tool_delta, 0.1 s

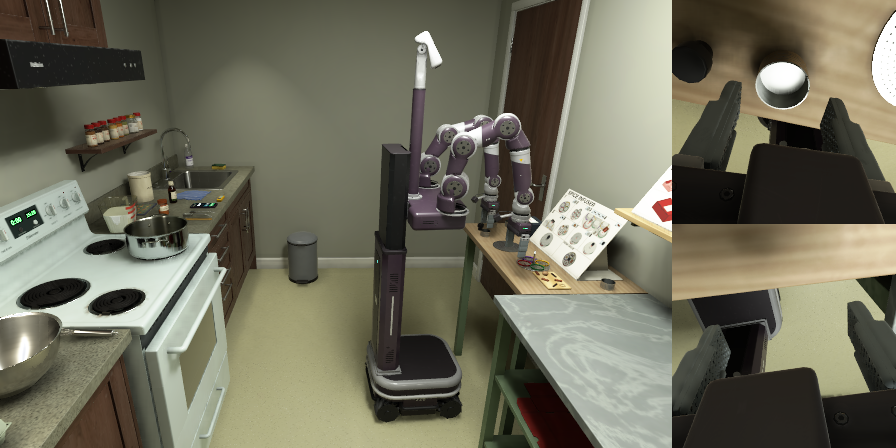R 718 685 1530, 0 100 0, 8 0 -100, 94. L 760 739 1971, 0 100 0, 8 0 -100, 64. Base. Camera 808, 0 35 94, 100 0 0

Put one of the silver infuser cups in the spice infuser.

R500500500 L500499522500500499500
